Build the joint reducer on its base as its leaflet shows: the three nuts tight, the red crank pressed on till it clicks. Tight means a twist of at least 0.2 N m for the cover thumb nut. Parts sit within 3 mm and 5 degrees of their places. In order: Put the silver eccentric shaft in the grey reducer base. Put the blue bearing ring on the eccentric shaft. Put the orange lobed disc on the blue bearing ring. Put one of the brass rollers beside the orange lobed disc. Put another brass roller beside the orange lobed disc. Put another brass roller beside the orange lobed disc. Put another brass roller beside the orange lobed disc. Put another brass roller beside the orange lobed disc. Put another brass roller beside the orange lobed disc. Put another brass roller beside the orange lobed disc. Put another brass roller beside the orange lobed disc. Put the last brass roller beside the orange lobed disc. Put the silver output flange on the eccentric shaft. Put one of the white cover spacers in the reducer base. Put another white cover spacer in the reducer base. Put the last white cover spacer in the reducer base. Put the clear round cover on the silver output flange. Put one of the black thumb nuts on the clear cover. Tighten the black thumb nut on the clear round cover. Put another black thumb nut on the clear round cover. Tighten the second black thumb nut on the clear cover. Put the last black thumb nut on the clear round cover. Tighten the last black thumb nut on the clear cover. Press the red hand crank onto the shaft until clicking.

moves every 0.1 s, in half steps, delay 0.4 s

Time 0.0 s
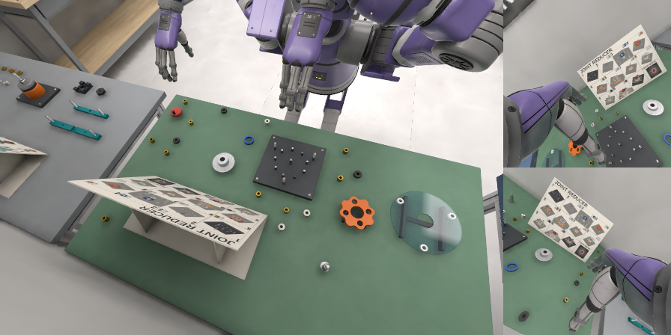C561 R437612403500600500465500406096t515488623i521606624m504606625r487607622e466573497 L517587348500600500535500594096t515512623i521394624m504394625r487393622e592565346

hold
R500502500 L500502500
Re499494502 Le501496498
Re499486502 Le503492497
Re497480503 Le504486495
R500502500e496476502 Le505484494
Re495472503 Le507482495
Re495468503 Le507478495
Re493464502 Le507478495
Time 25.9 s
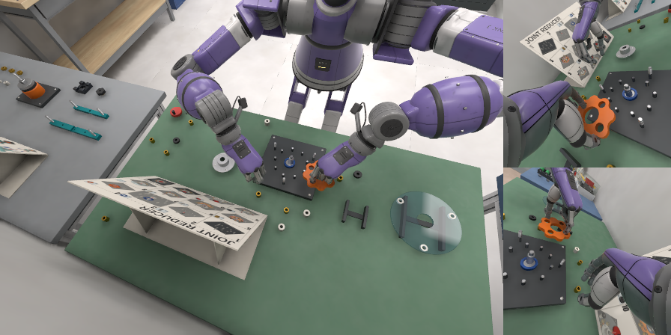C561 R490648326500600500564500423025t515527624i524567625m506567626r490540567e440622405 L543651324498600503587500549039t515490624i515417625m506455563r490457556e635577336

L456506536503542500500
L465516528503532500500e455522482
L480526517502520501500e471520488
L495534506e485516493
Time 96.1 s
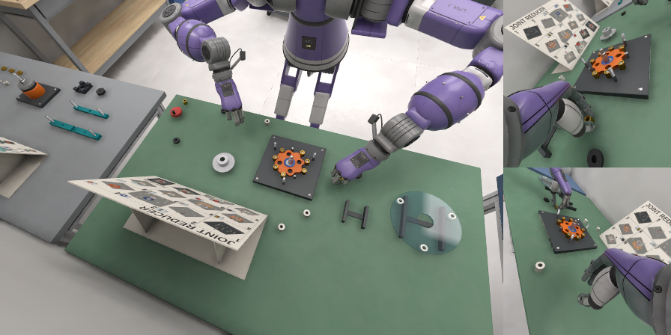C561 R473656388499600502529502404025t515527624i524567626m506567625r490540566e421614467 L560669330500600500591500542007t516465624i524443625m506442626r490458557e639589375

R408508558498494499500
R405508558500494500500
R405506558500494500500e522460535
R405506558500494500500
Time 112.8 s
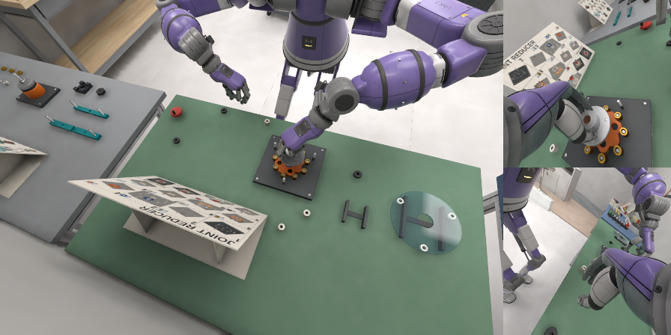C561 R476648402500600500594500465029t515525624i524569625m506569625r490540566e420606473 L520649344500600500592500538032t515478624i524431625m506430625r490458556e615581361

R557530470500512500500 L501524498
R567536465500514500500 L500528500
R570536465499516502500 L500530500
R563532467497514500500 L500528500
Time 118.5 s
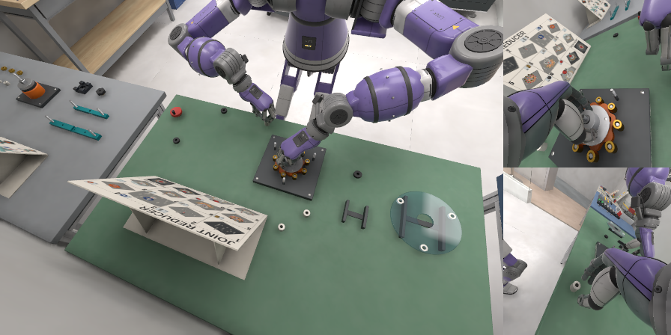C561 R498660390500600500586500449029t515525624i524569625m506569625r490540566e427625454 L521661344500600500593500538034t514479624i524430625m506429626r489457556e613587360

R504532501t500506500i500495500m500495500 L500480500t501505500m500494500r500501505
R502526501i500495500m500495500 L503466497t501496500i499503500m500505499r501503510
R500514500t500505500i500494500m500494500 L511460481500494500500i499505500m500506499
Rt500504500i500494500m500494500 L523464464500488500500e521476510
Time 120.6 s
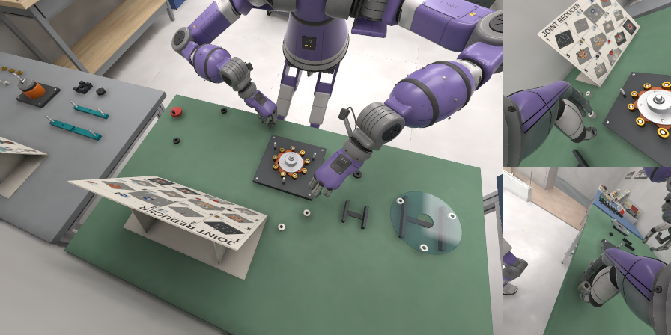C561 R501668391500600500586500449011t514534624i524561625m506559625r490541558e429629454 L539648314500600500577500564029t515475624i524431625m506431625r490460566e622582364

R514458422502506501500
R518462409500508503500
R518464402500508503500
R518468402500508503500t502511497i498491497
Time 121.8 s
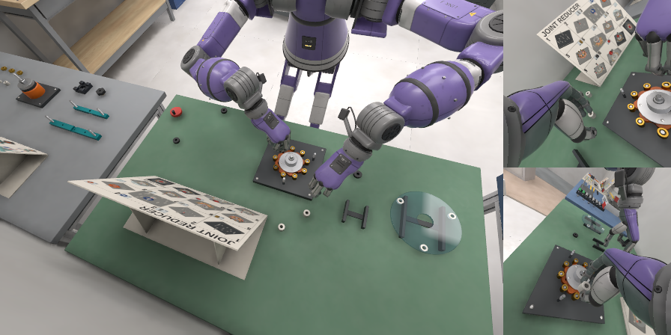C561 R509649351498600502580503440011t514534624i524561625m506559625r490543556e447623415 L539648314500600500577500564029t515475624i524431625m506431625r490460566e622582364

R506520466
R502526486
R498528496t502512497i498490497m501496499
R498528499t501509497i498491497m501497499
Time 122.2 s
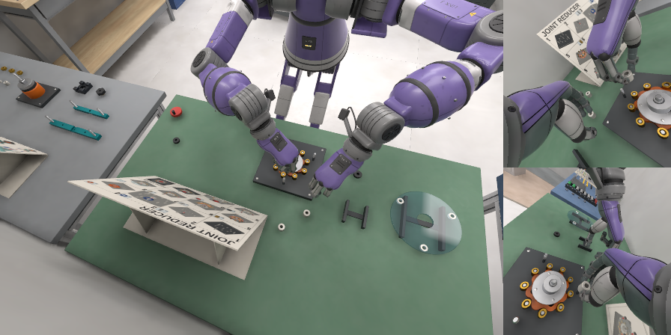C561 R513646330497600504577505436011t514534623i524561625m505559625r490543556e459617403 L539648314500600500577500564029t515475624i524431625m506431625r490460566e622582364

R500526500498500499500e496508505
R500524500
R500514500i499492497
hold
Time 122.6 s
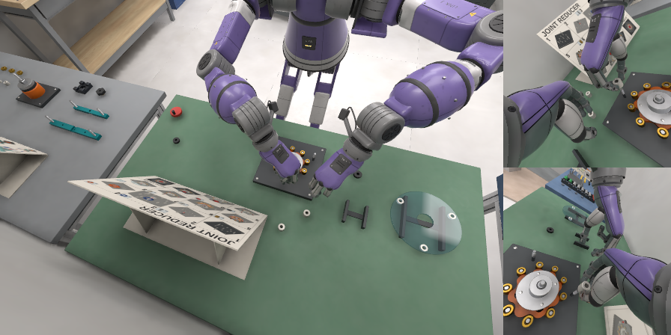C561 R513650325496600503576505435011t514534624i524561625m505559625r490543556e463618401 L539648314500600500577500564029t515475624i524431625m506431625r490460566e622582364

hold
hold
R500512500
R498522499t502511498i498493498
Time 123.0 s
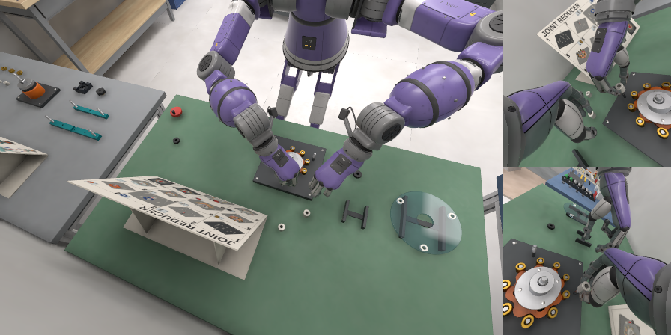C561 R513656325497600503576504435012t514533624i524560625m506559625r490543556e462619402 L539648314500600500577500564029t515475624i524431625m506431625r490460566e622582364

R498528499
R498526499t502508498i498495498m500498499
R500526500t500503499i500498499m500499500
R500524500t499499499i500500499m500501500
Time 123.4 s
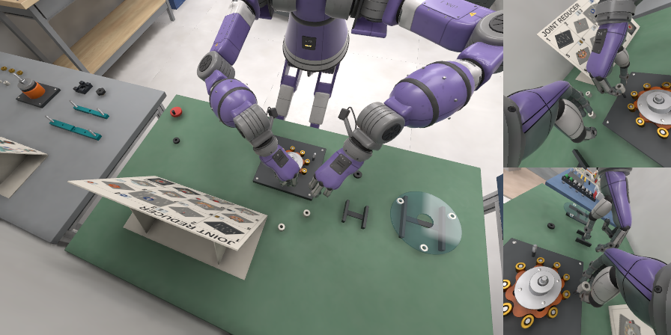C561 R513657325497600503576504435011t514533624i524560625m506559625r490543556e462620402 L539648314500600500577500564029t515475624i524431625m506431625r490460566e622582364

R500516500t499499499i500501500m500502500
Rt499498500i500502500m500503500
R500498500t500498500i500502500m500503500
R500492500t500496500i500504500m500504500 L498500499500498500500
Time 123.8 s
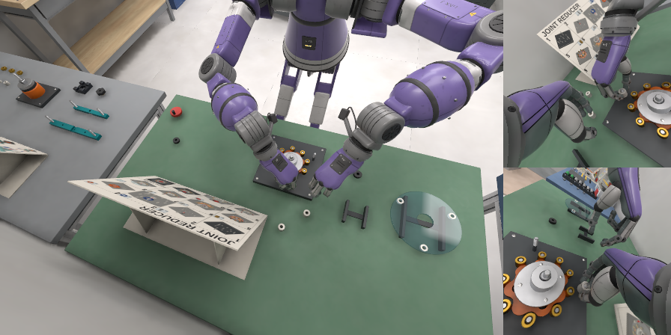C561 R513662325497600503576504435012t515533624i524561625m506559625r490543556e463622403 L539648314500600500577500564029t515475624i524431625m506431625r490460566e622582364

R500474500t500498500m500505500r500499503 L486506488500492500500
R494458500t501498500r500498506 L471514475500486500500e460496482
R475448505t501497500i499503500m500504500r500498508 L453522462500480500500
R450450509m500503500 L444526452500474500500
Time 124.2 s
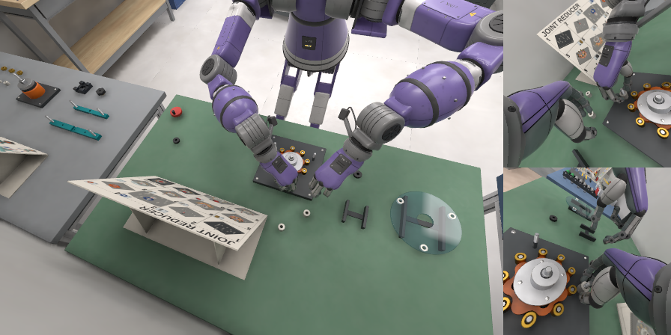C561 R513664325497600503576504435017t514530624i525563625m506562625r490543556e463623404 L539648314500600500577500564029t515475624i524431625m506431625r490460566e622582364

R422468514498500499500r500499504 L435530444500468500500
R399496519i500501500 L432534441499466502500
R389516521500500497500r500500502 L437530448497470500500
R388520519500500497500e449502543 L446526456497474500500e413518491
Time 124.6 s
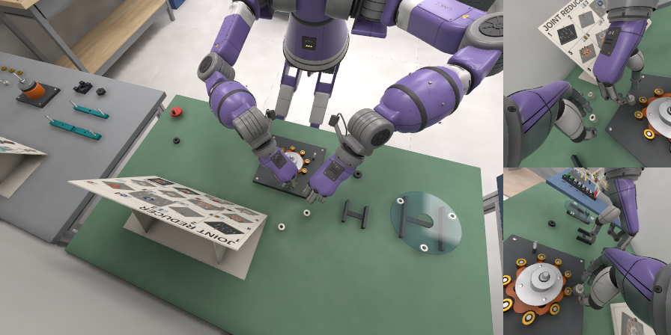C561 R511657326497600502576504435024t515527624i524566625m506567625r490541561e461620403 L534650310500600500571500570029t515475624i524431625m506431625r490460566e615582360

R389520521500500497500e453498542 L458520463497480500500
R395520520498500499500 L471514472497484500500
R405520518498500499500 L486508485
R419514514 L494502495
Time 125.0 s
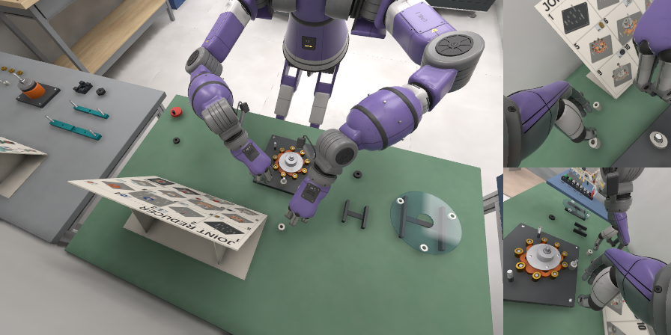C561 R492654329498600501576503435028t515525624i524568625m506569625r490540565e451620410 L520657298500600501553499585029t515475624i524431625m506431625r490460566e596587355

R439512513 L498500499500500500500
R455508509500500500500 L500500500
R476506503
R492502501
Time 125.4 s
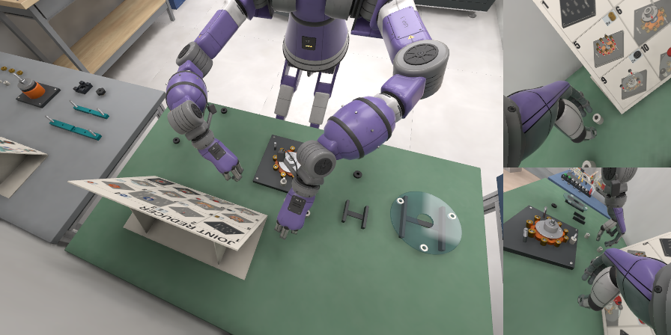C561 R472658333499600500576501435029t515525624i524569625m506569625r490540566e442620418 L514660293500600500543500590029t515475624i524431625m506431625r490460566e584589355

hold
hold
hold
hold
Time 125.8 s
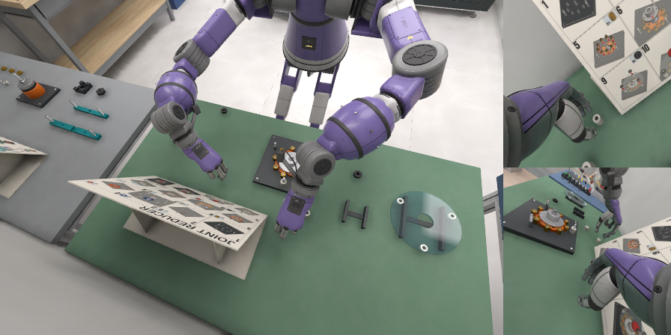C561 R459660335500600500576500435029t515525624i524569625m506569625r490540566e440620421 L513660292500600500543500590029t515475624i524431625m506431625r490460566e584590355

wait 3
L490508496
L482518493
R500500500 L483528496
L491532498t500498500i500502500m500502500
L496528499t500495500i500505500m500504500
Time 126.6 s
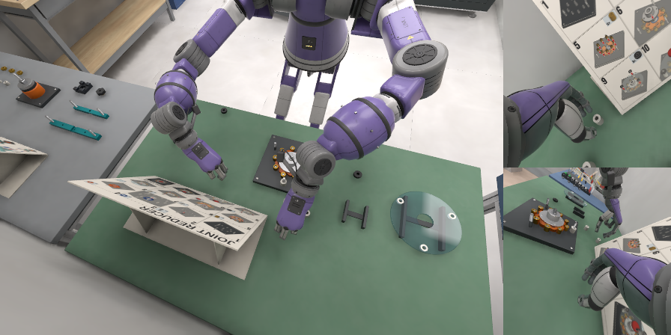C561 R459660335500600500576500435029t515525624i524569625m506569625r490540566e440620421 L513660292500600500543500590029t515475624i524431625m506431625r490460566e584590355

L500524500m500504500
L500514500t500496500i500505500m500504500
Lt500496500i500505500m500504500
Li500505500m500504500
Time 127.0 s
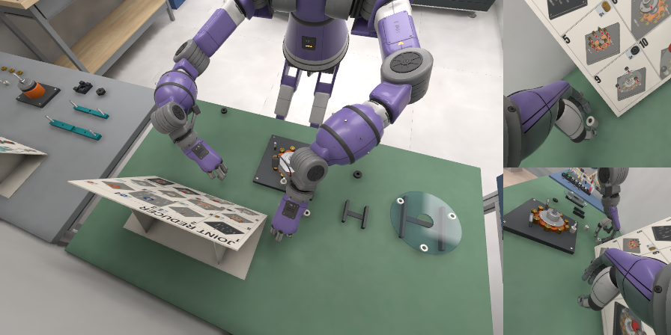C561 R460660335500600500576500435029t515525624i524569625m506569625r490540566e440620421 L510666291500600500543500590027t515474624i524432625m506432625r490460566e580593355

Lt500497500i500505500m500505500
Lt500501500i500505500m500505500
Lt500497499i500501499m500501499
Lt501490497i499503498m500502498r500500498
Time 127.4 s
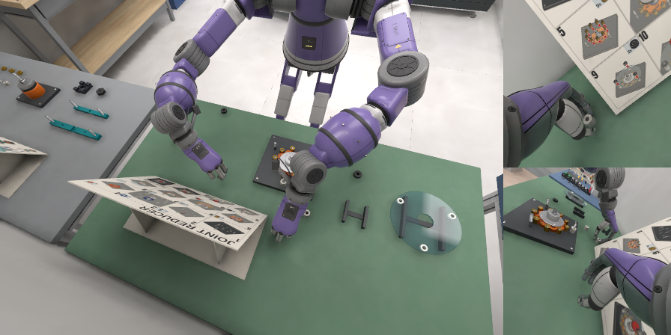C561 R460660335500600500576500435029t515525624i524569625m506569625r490540566e440620421 L510668291500600500543500590017t515469624i524437625m506436625r490460566e579596355

Lt502482494i499505497m500504497r500500497
Lt502482494i498507497m500506497
Lt501485495m500507497r500500497
L500498500i498509498r500500497
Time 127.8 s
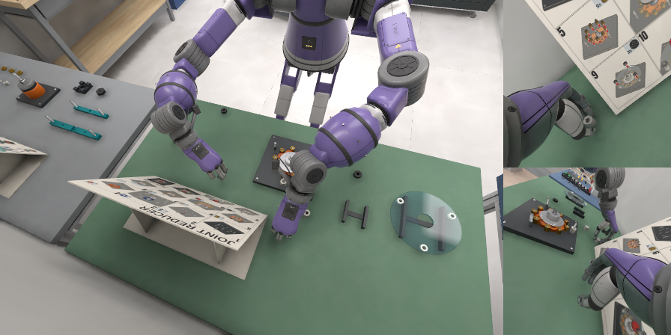C561 R460660335500600500576500435029t515525624i524569625m506569625r490540566e440620421 L510668291500600500543500590014t515470625i524442626m506440625r490460566e579596355

L502482504
L504464514500502500500r500500497
L511454536500506500500e538456496
L517456560501512498500t502486496i498508497r500499497
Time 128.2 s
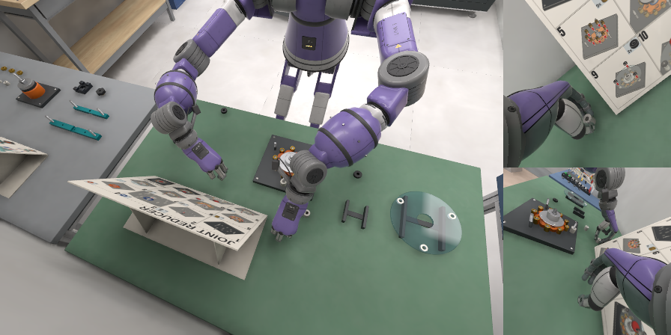C561 R460660335500600500576500435029t515525624i524569625m506569625r490540566e440620421 L510668291500600500543500590011t515466623i524440625m506439625r490460562e579596355

L523460581503516500500
L522464593503518500500
L519466601503518500500r500499498e563464510
L513468604504518498500e549466511
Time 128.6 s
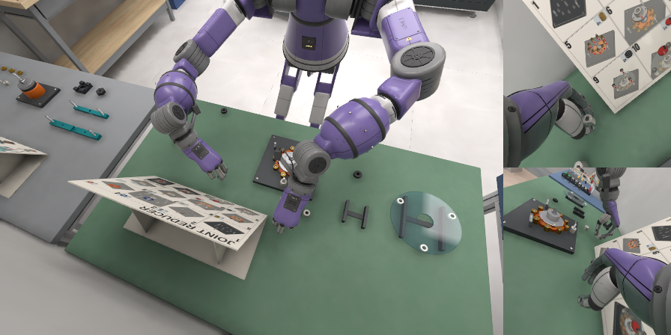C561 R459660335500600500576500435029t515525624i524569625m506569625r490540566e440620421 L511662295500600500545500589011t515466623i524441626m507439625r490460559e583590355

L506474603504518498500e536472510
L498476604503520497500r500498499
L488478603503520497500
L479480604504520498500
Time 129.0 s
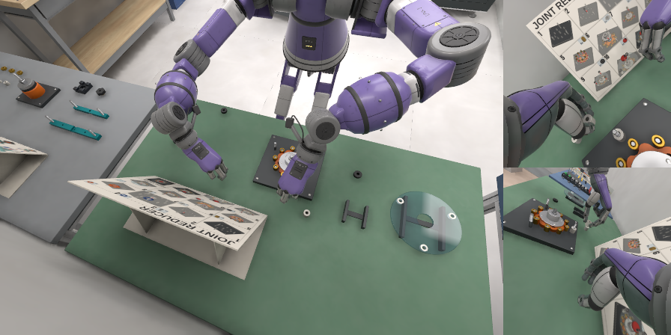C561 R460660335500600500576500435029t515525624i524569625m506569625r490540566e440620421 L516653316500600500557500582011t515466624i524441625m507440624r490458557e598582356

L474484594504518498500
L474490588503516497500e474486496
L476498574501514498500e467488498
L477508560503512500500
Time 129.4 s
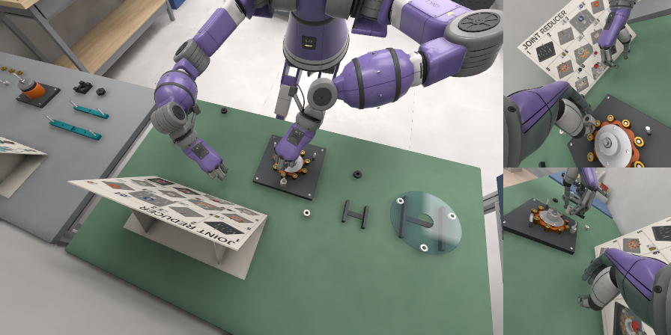C561 R460660335500600500576500435029t515525624i524569625m506569625r490540566e440620421 L515648338502600501568498574011t515466624i524441625m507440624r490456555e603577358

L486520538503508500500
L494524516
L499528507
L499528502t503485495
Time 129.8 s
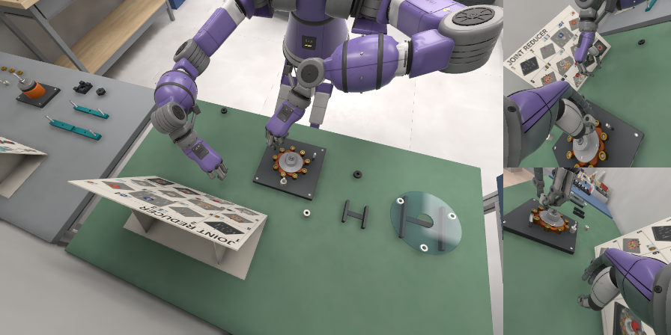C561 R460660335500600500576500435029t515525624i524569625m506569625r490540566e440620421 L510647356503600502576496565011t515466624i524441625m507440624r490456555e599575357

L500528500
L500526500
L500514500
hold
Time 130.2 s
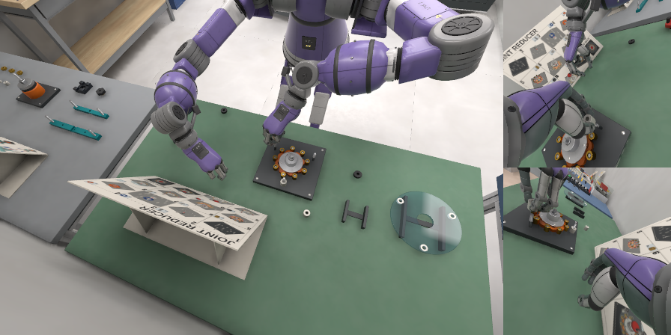C561 R460660335500600500576500435029t515525624i524569625m506569625r490540566e440620421 L508652359503600503577496564011t515466624i524441625m507440624r490456555e596578356

L500500500
hold
L500502500
L501510498
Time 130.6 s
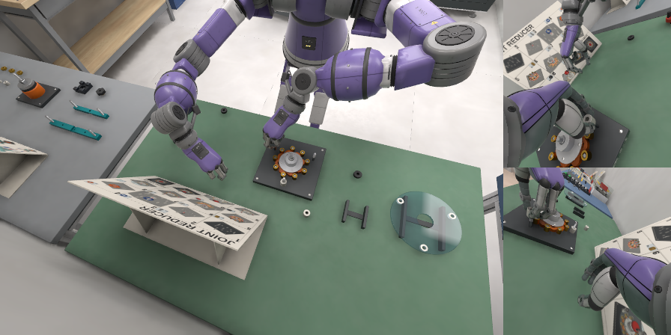C561 R460660335500600500576500435029t515525624i524569625m506569625r490540566e440620421 L508656359503600503577496564011t515466624i524441625m507440624r490456555e595581356

L501520498
R502500501500506500500 L500526500e490510499
R502500501500510500500 L500526500t502489497i499506498m499505499
R499500502500512500500 L500526500t501496499i500502499m500502499
R499502502500510500500 L500526500t500501500i500499500m500499500
L500516500t500501500i500499500m501498500
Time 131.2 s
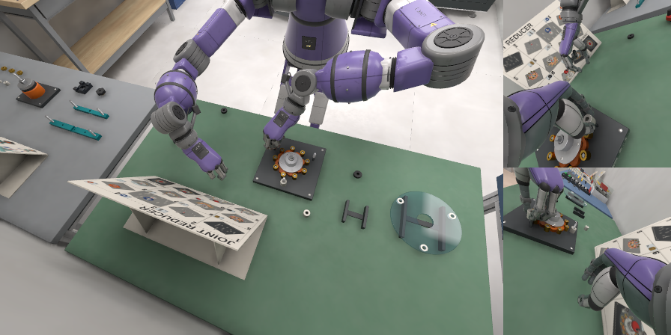C561 R460660335500600500576500435029t515525624i524569625m506569625r490540566e440620421 L508657359503600503577496564011t515466624i524441625m507440624r490456555e595583355

L500504500t500502500i499498500m500498500
L500498500t500502500i500498500m500497500
L500492500t500504500i500494500m500495500r500501502
R500500500500502500500 L500476500t500504500r500502506
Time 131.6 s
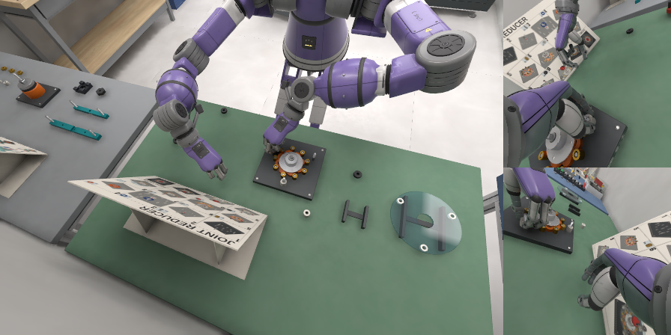C561 R460660335500600500571500430029t515525624i524569625m506569625r490540566e439620423 L508664359503600503577496564013t515467624i524440625m506439625r490456555e594586355

L503460497500502500500t500502500i500497500m500498500r500503506
L515450489497510503500t500503500i500498500m500499500r500502507
L531450479495516506500t500502500r500501505
L546462471494524510500e578474520
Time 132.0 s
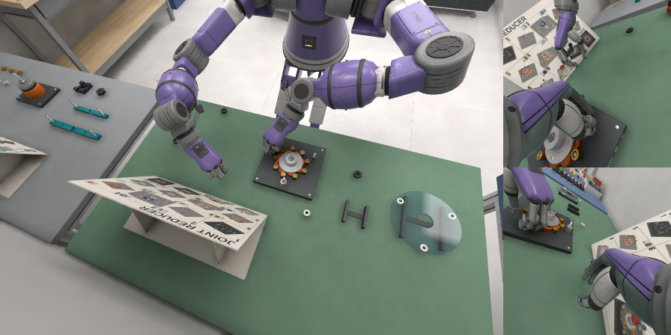C561 R460660335500600500571500429029t515525624i524569625m506569625r490540566e439620423 L508664359503600503577496564019t515470624i524437626m506435625r490457556e594586355

L556478463494530510500r500500502
L560490462494532510500
L558496460494532513500
L558504460497532513500
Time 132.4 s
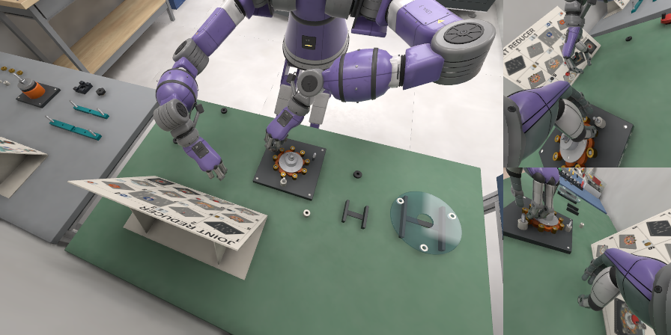C561 R460660335500600500570500429029t515525624i524569625m506569625r490540566e439621423 L511654357501600501581499559026t515473624i524433626m507433625r490460564e601580357

L557506462497530513500e558498531
L550506464497528513500e548516523
L544510467496526510500e543536521
L542512470496524510500e540556521
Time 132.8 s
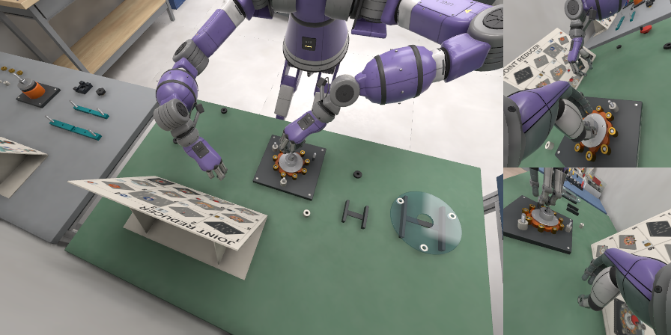C561 R460660335500600500570500429029t515525624i524569625m506569625r490540566e438621423 L522651350494600497591507541027t515474624i524432626m507433625r490460566e619578363

L549514468498526511500e542574525
L558512460500530513500
L561514460501534514500
L559514459500534516500
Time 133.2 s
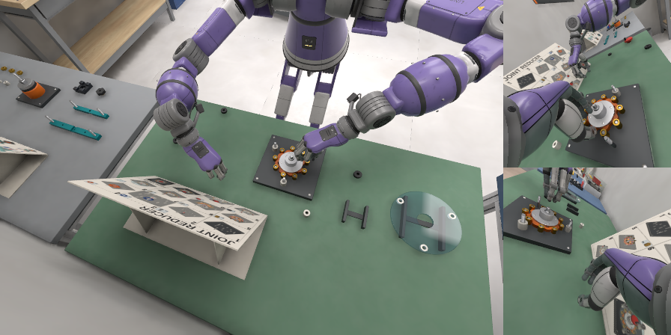C561 R460660335500600500570500429029t515525624i524569625m506569625r490540566e439621423 L534652341482598497597518519027t515474624i524432626m507433625r490460566e630581369

L558514458500534516500
L556514456503532515500
L550512461502530513500
L542512470502524510500
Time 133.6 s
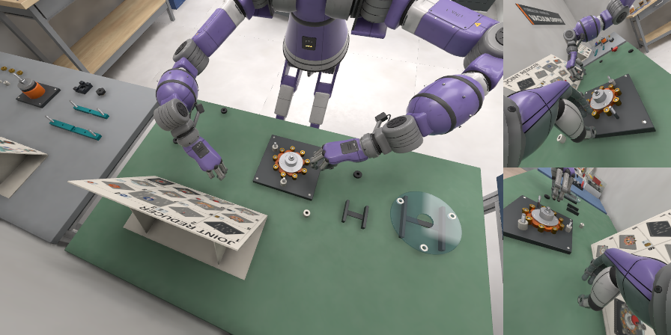C561 R460660335500600500570500429029t515525624i524569625m506569625r490540566e439621423 L545655334473596501596527498027t515474624i524432626m507433625r490460566e637595373

L531510477502520507500e466528484
L524508481500514506500e469526484
L515506489502508501500e481514494
hold
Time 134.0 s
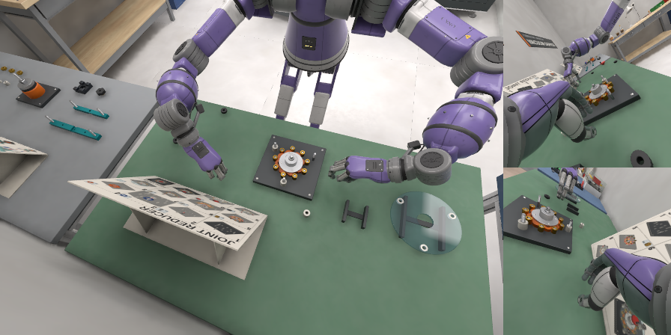C561 R460660335500600500570500429029t515525624i524569625m506569625r490540566e439621423 L557658325463593510590538477027t515474624i524432626m507433625r490460566e632602371

hold
L500500500500500500500
L500500500
hold
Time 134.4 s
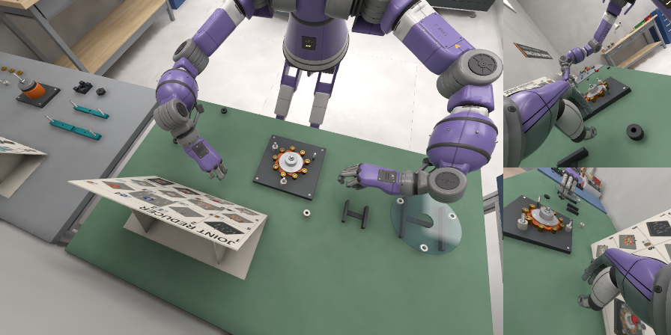C561 R460660335500600500570500429029t515525624i524569625m506569625r490540566e439621423 L562659321460591515585542468027t515474624i524432626m507433625r490460566e627607368

B500501500
B501505500
B501509500
B502514500
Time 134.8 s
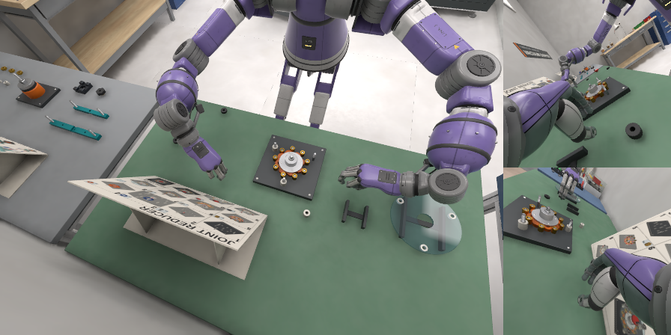C561 R460660335500600500570500429029t515525624i524569625m506569625r490540566e439621423 L562659321460591515585542468027t515474624i524432626m507433625r490460566e626607368

B502518500
B503522500
L501500498 B503525500
B503528500
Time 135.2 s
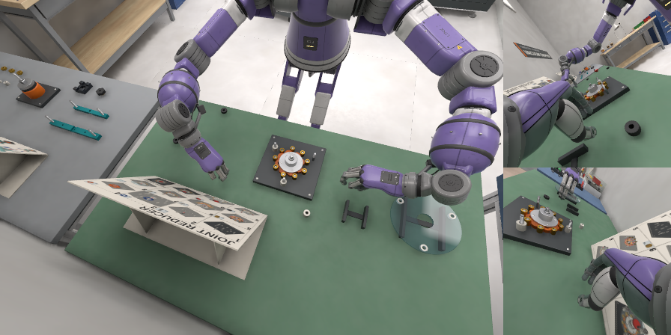C561 R461660334500600500570500429029t515525624i524569625m506569625r490540566e440621422 L564659321461591515585542468027t515474624i524432626m507433625r490460566e628607367

B503531500
B504533500
B504535500
B504537500
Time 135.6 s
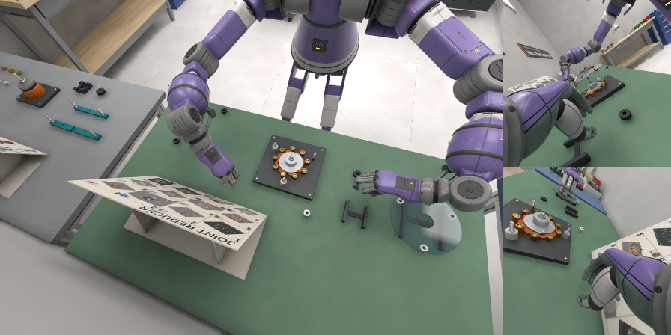C561 R469660330500600500570500429029t515525624i524569625m506569625r490540566e448621418 L572659316461591515585542468027t515474624i524432626m507433625r490460566e636607363

B504539499
B505538499
B505539500
B504538500
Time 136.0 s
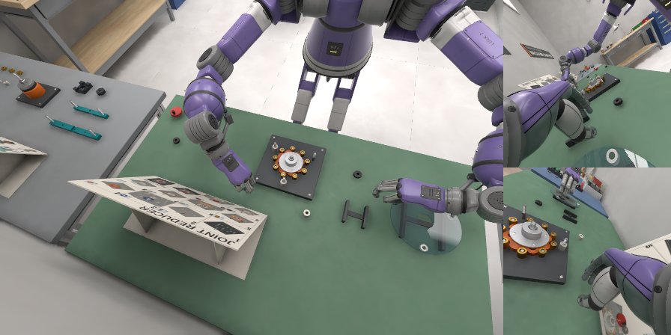C561 R482660324500600500570500429029t515525624i524569625m506569625r490540566e461621412 L584659310460591515585542468027t515474624i524432626m507433625r490460566e648607356

B504538500
B504537500
B504536500
B504533500
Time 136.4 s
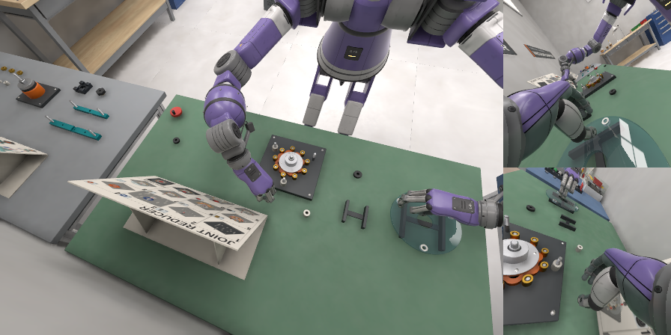C561 R496660316500600500570500428029t515525624i524569625m506569625r490540566e475621404 L599659302460591515585542468027t515474624i524432626m507433625r490460566e663607349

B504531500
B503528500
B503525500
B503520500
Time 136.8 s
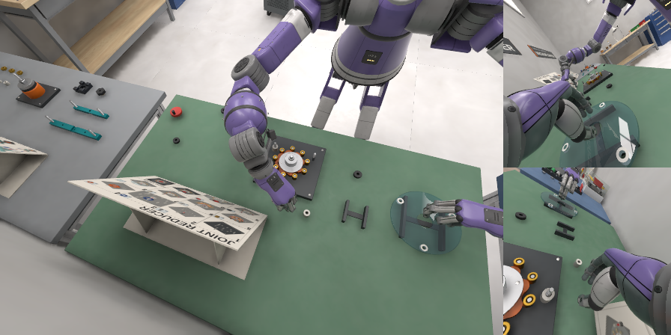C561 R512660308500600500570500428029t515525624i524569625m506569625r490540566e490621397 L615659294460591515585542468027t515474624i524432626m507433625r490460566e677607341

B502517500
B501513500
B501509500
B501505500
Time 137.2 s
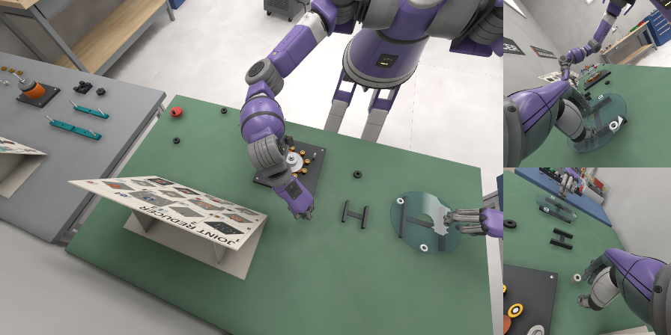C561 R523660303500600500570500428029t515525624i524569625m506569625r490540566e501621391 L625659289460591515585542468027t515474624i524432626m507433625r490460566e688607336

hold
hold
hold
hold
